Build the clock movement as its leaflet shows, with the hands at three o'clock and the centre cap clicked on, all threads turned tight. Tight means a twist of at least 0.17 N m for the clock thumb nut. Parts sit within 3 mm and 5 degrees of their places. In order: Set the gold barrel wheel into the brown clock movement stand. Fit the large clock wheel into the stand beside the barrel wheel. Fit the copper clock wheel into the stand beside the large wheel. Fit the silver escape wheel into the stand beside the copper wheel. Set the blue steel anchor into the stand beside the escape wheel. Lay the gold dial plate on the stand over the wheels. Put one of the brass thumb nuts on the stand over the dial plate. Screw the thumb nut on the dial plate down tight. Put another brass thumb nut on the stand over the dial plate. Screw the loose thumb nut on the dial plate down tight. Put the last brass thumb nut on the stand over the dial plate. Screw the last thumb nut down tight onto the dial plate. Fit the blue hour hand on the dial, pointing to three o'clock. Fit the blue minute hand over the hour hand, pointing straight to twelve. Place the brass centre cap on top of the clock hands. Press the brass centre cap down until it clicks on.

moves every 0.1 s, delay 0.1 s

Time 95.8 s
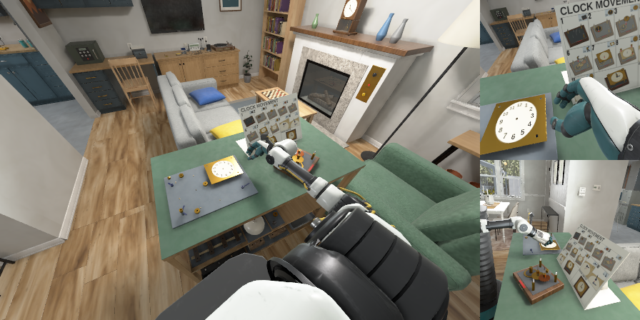C546 R506645395428569500500501600025t515527624i524567625m506567625r490540566l479539560e574612296 E465546

R485499495501498505500
R495499498
R499499499500500501500
hold
hold
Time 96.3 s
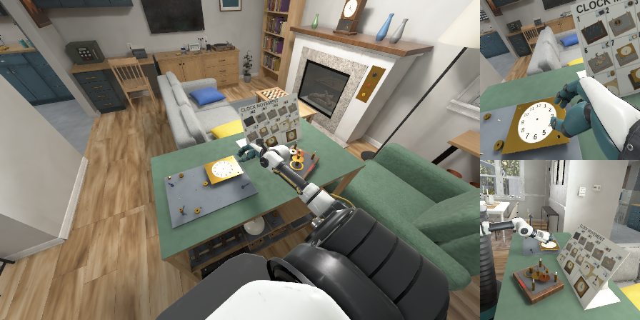C546 R500645394423564499498500600025t515527624i524567625m506567625r490540566l479539560e571614295 E465546

B498499503
B494497511
B487494523
B480491536
B473487548
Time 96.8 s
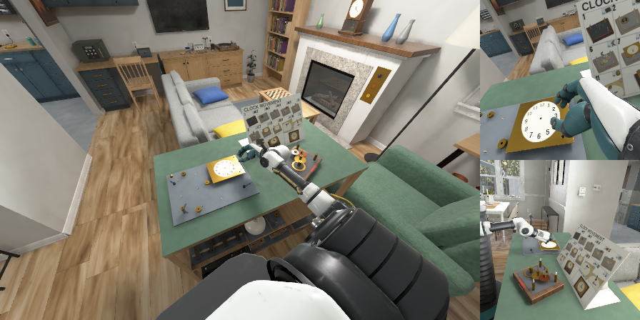C546 R501645393423564498498500600025t515527624i524567625m506567625r490540566l479539560e573614295 E465546

B468484558
B463482565
B460480572
B458479576
B458478578
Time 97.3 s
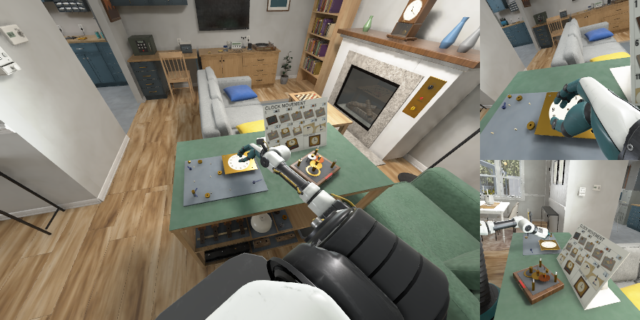C546 R501645394423564499498500600025t515527624i524567625m506567625r490540566l479539560e572614297 E465546

B457478578
B458479575
B461481571
B465482564
B469484557
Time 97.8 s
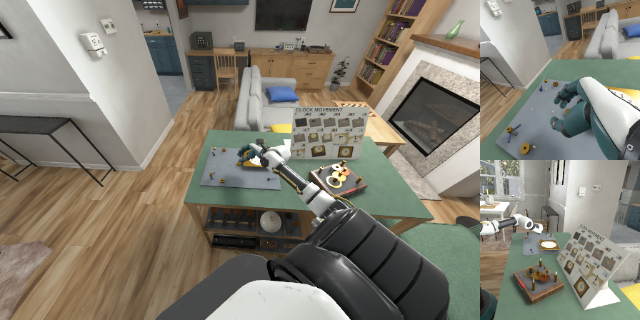C546 R500645394423564499498500600025t515527624i524567625m506567625r490540566l479539560e571614297 E465546

B474488546
B480491535
B488494522
B495497510
hold
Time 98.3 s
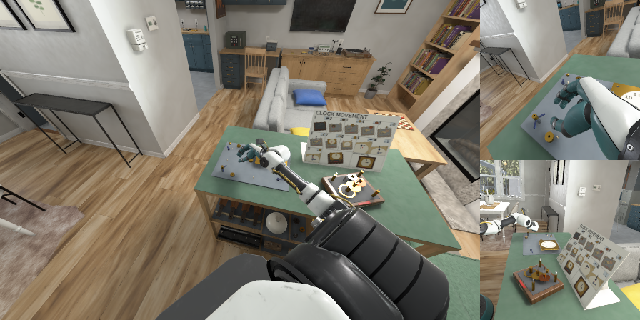C546 R500645394423564499498500600025t515527624i524567625m506567625r490540566l479539560e570614296 E465546

hold
hold
hold
hold
R495498499501499495500
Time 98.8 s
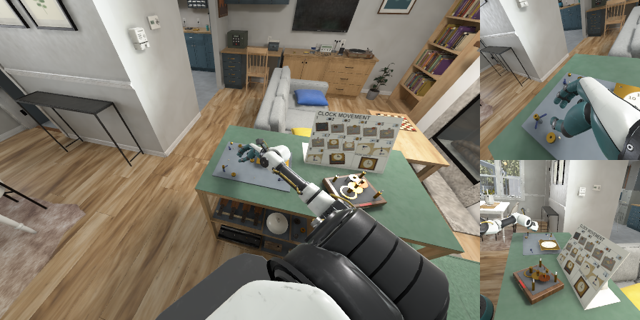C546 R501645394423564498498500600025t515527624i524567625m506567625r490540566l479539560e572614295 E465546

R487500499502497488500
R474502499504493478500
R465504500506491468500
R459505500507489462500
R457506499507489460500
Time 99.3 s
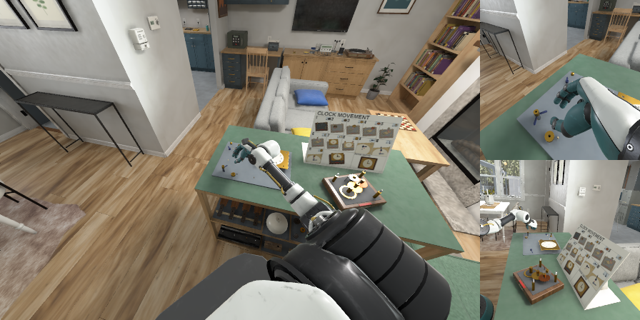C546 R493647394444583497489497599025t515527624i524567625m506567625r490540566l479539560e555621298 E465546

R461509498506490464500
R468513498505492470500
R481519498503495480500
R491523498502497489500
R498520498
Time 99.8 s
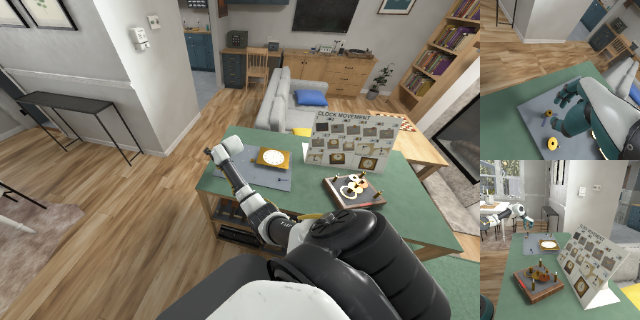C546 R479656394498600499473500596025t515527624i524567625m506567625r490540566l479539560e517623299 E465546

R499514498
R499506498
hold
hold
hold
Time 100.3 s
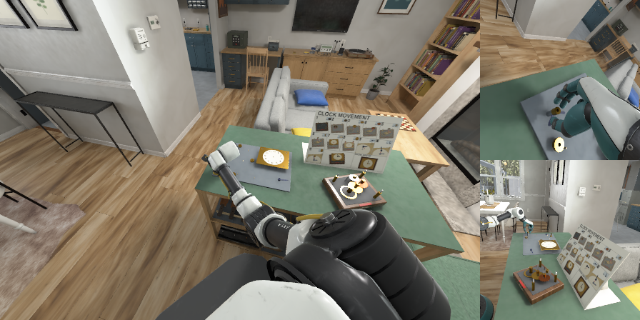C546 R478661394500600500472500596025t515527624i524567625m506567625r490540566l479539560e516623298 E465546

hold
Rt500503500i500496500m500495500
hold
Ri500496500m500495500
Rt500503501i500495500m500495500
Rm500495500
Rt500503500i500495500m500495500
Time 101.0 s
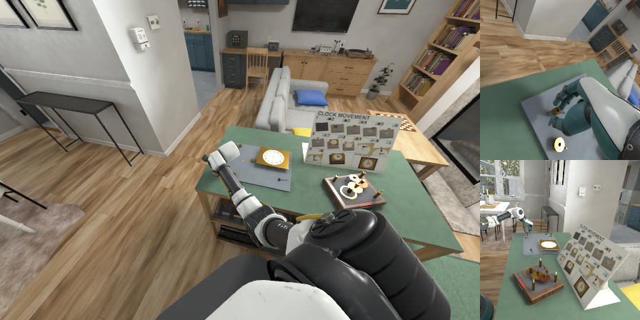C546 R478661394500600500472500596017t515530624i524562625m506561625r490540566l479539560e516623297 E465546

Rt500505500i500495500m500495500
Rt500506500i500495500m500495500
Rt500501500i500495500m500494500
Rt501504498i499498499m500498498
R500499499t501509496i498497498m499497497r500500498l500501498
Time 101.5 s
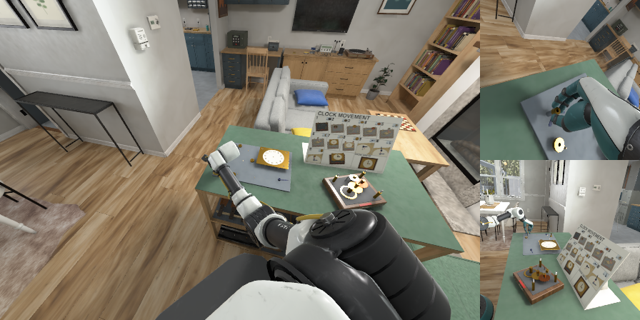C546 R478661394500600500472500596008t515533625i525556626m506555626r490540566l479539560e516623298 E465546

Rt502516495i498496498m499496497r500500497l500500497
R500495499t501514496i499494498l501500497
R500488499t501512497m500495498r500500497l501500497
R501479499t501510497i498492497m500494497r500500497
R505469500500498500500l500500498
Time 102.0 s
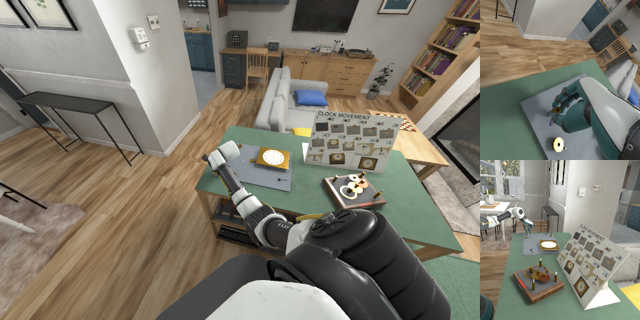C546 R478659394500600500472500596005t515536624i524557626m506555625r490540562l479539556e516623298 E465546

R515466501500495500500r500500497l500500498
R529471504500491500500
R543478506500488500500r500501497l500501498
R553481509499485500500
R558481510500483500500
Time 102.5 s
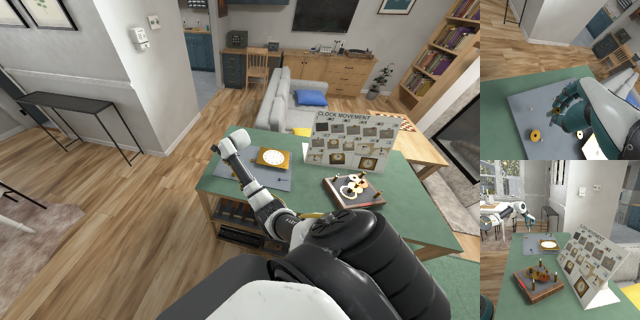C546 R492646396500600500459500591005t515535624i523557625m506554625r490540558l479540553e535620305 E465546

R560480509500482500500m500495498r500501499l500501499
R559481508500482500500
R559480509499483500500
R557481509499483501500t500511496r499501499l500501499
R555481509500484501500
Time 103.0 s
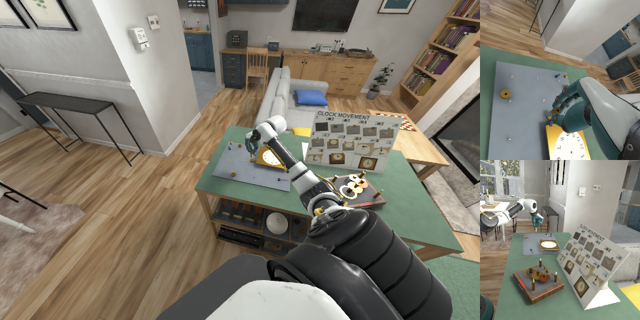C546 R521637401501600500433501574006t515535624i523557625m506554625r490541557l478541552e569603311 E465546

R545485507500487501500
R531489504500491500500
R517493502500495500500
hold
hold
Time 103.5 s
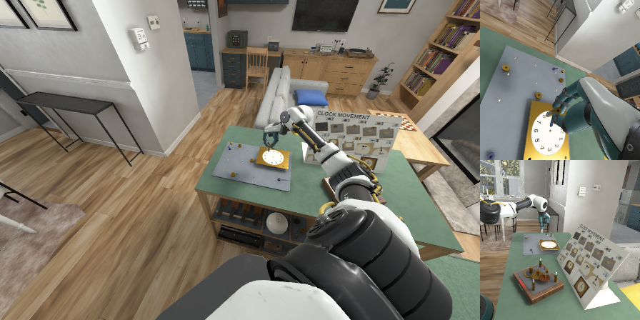C546 R539632404500600500421500561006t514535624i523556625m506554625r490542556l478542551e578591313 E465546

R499498499
hold
hold
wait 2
R499499499
hold
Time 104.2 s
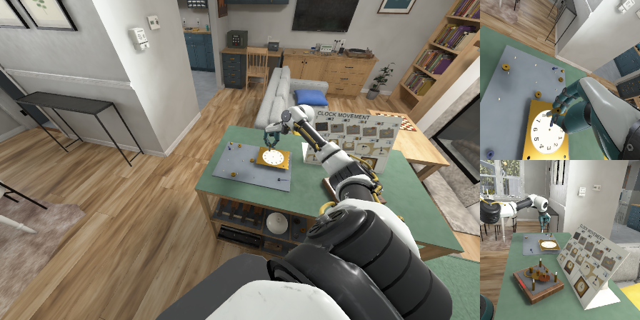C546 R539632404500600500421500562006t514535624i523556625m506554625r490542556l478542551e578591313 E465546

hold
hold
B499499498
B496494491
R500498498 B491488480
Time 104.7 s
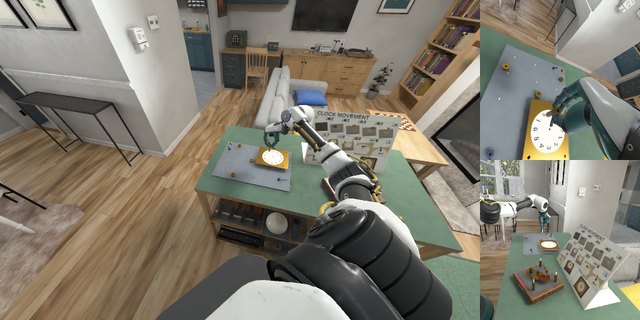C546 R539632404500600500421500562006t514535624i523557625m506554625r490542556l478542551e579592313 E465546

B485483470
B481479462
B477475456
B475472451
B474471449
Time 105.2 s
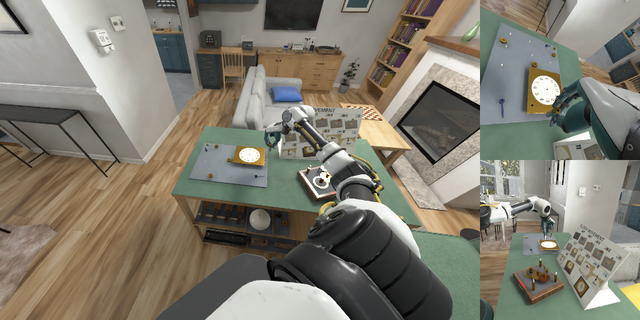C546 R539632404500600500421500562006t514535624i523557625m506554625r490542556l478542551e579591313 E465546

B475472449
B476473452
B479476457
B483480464
B487485473
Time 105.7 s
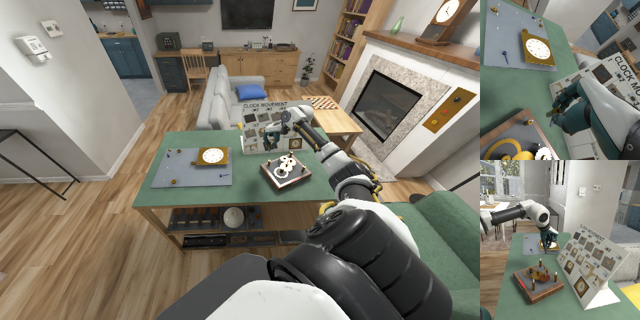C546 R538632404500600500421500562006t514535624i523556625m506554625r490542556l478542551e574592314 E465546

B492490483
hold
hold
B500500500
R499500500500501500500
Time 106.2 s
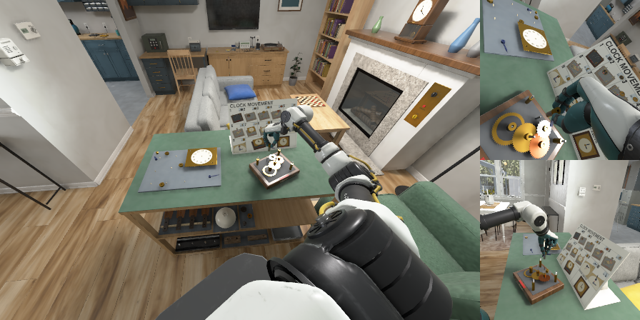C546 R538632404500600500421500562006t514535624i523556625m506554625r490542556l478542551e578592313 E465546

R501503499500503500500
R499507499501505501500
R497511499501506501500
R496516499501506500500
R496520499500505500500
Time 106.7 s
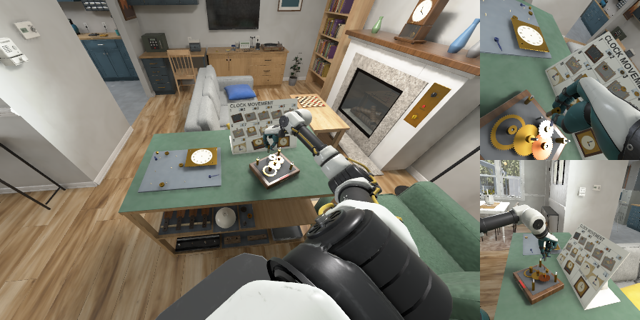C546 R537637404499600501426499568006t514535624i523556625m506554625r490542556l478542551e577595312 E465546

R497518499
R499512499
R500505499
hold
hold
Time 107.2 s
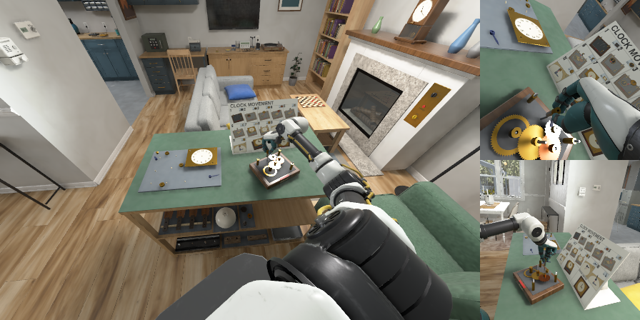C546 R537644404499600501428499569006t514535624i523556625m506554625r490542556l478542551e575598311 E465546

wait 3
R500498498
R501498498
R501499498500501500500
R500501499
R499503499
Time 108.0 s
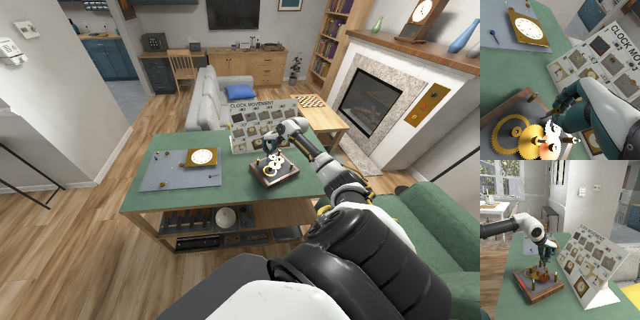C546 R538644404499600501429499570006t514535624i523556625m506554625r490542556l478542551e576598310 E465546

R499503499
R500504498
R500506498
R499499500
R499498500
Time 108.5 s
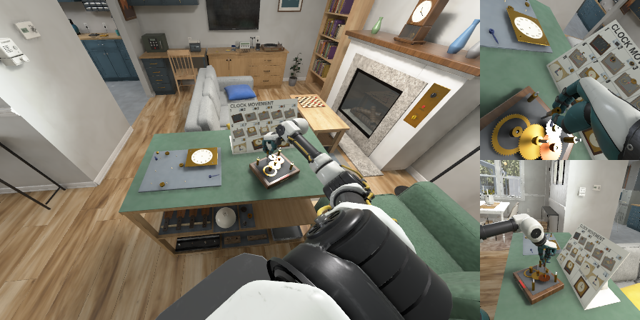C546 R538645405499600501429498570005t514535624i523556625m506554625r490542556l478542551e575598311 E465546

R499499500
hold
Rt500510497i499494497r500501499
hold
hold
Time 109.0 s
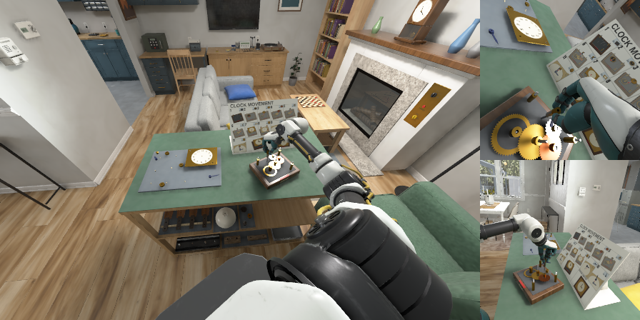C546 R538644404499600500429499570005t514535624i523556625m506554625r490543556l478542551e575598311 E465546

R499498498
R500497498
R500496498501500499500
R500495498
hold
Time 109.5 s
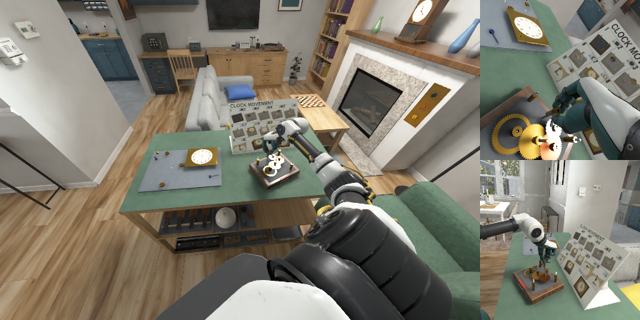C546 R538644404500600501429499570006t514535624i523556625m506554625r490543556l478542551e576598310 E465546

hold
hold
hold
R501498498501502500500
R501498498502502499500
R501499498
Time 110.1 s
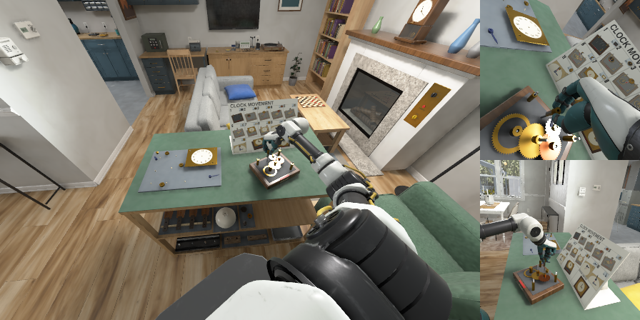C546 R538644403500600502430499571006t514535624i523556625m506554625r490543556l478542551e577597309 E465546

R500501498
R499503498500501500500
R499504499
R499504499t502511497i499494499m499495497
R499506499
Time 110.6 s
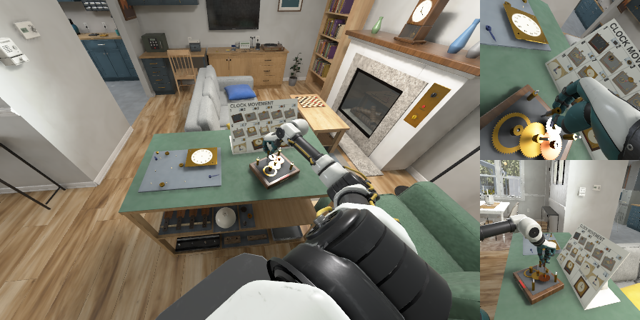C546 R538644404501600503430498572005t514534624i523556624m506554625r490543556l478542551e577598309 E465546

R500499500
hold
R500499500
hold
hold
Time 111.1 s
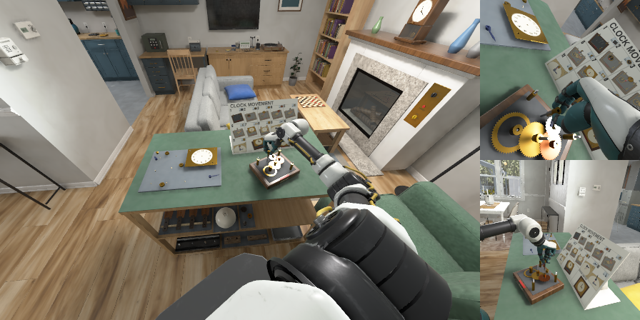C546 R539644403501600503430498572005t514535624i524556625m505553624r490543556l478542551e578598309 E465546

hold
R499498499
R499497499
R499496499
R498496499
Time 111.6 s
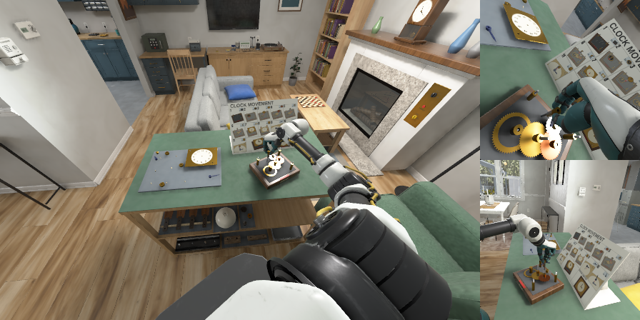C546 R539644403501600503430498572005t514535624i524556626m505554624r490543556l478542551e578598309 E465546

R498496499
hold
Ri499494497m501496498
hold
hold
